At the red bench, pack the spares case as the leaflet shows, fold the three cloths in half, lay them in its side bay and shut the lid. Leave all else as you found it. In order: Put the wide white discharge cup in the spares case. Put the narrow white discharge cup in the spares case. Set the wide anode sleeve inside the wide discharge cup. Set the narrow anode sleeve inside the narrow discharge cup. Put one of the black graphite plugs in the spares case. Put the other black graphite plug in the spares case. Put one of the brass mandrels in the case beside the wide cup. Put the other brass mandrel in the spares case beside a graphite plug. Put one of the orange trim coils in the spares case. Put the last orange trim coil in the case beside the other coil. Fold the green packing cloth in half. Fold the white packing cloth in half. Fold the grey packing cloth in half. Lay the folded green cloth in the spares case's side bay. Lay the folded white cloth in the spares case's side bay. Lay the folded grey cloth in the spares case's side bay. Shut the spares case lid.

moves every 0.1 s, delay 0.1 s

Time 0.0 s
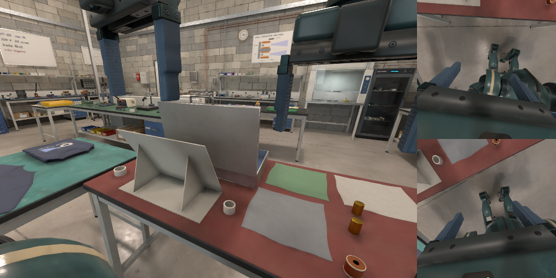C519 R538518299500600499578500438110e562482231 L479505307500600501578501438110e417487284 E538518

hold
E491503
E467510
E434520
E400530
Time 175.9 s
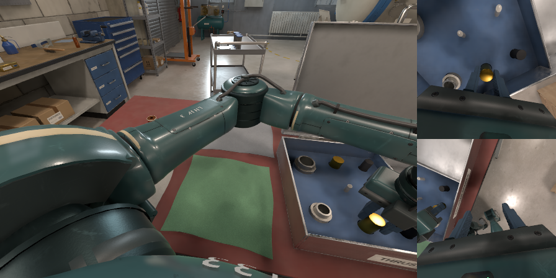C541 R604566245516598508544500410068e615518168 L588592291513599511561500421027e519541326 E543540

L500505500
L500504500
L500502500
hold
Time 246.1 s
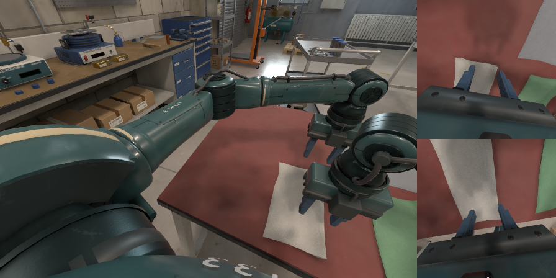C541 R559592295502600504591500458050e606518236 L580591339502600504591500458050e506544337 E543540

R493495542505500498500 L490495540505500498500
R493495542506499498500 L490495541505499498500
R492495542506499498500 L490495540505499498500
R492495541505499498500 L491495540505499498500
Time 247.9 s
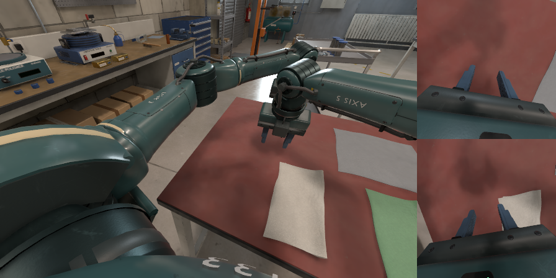C541 R550586345510597524592500461050e575525263 L569584387510597524592500460050e496539343 E543540

B504494499
L500500500 B508488498
B511483497
B514479497
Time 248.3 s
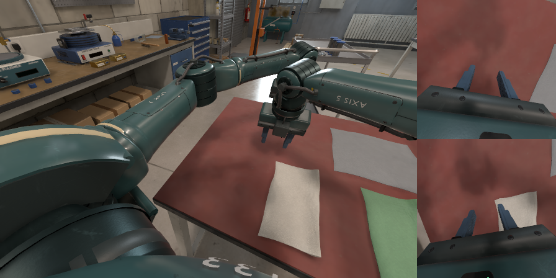C541 R550586345510597523592500460050e575525263 L569585387510597524592500460050e496539343 E543540

B517475497
B519472496
B521468495
B522466495
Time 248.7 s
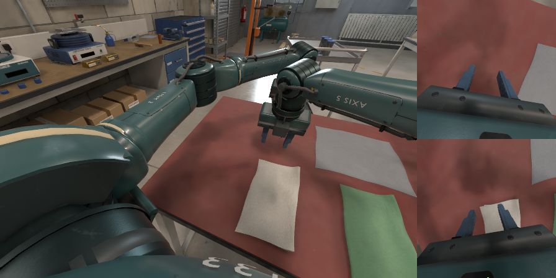C541 R550586345510597523592500460050e575525263 L569584387510597524592500460050e496539343 E543540

B524464495
B524463495
B525462495
B525461494
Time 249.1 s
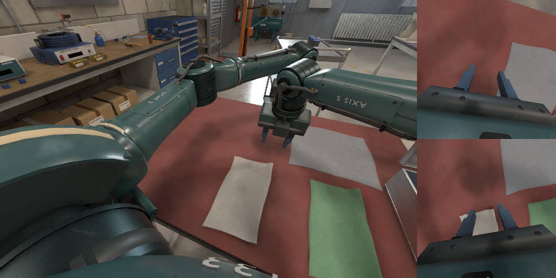C541 R550586345510597523592500461050e575525263 L569584387510597524592500460050e496539343 E543540

B525462494
B524463495
B523465495
B522467495
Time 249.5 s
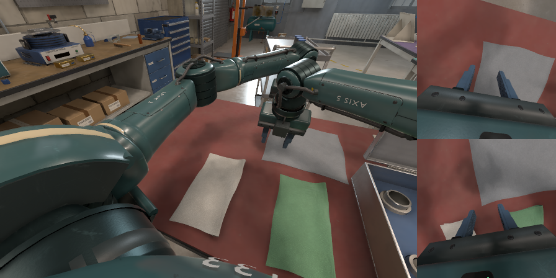C541 R550586345510597523592500460050e575525263 L569584387510597524592500460050e496539343 E543540

B520471495
B517475496
R499500500 B514478497
B512482498
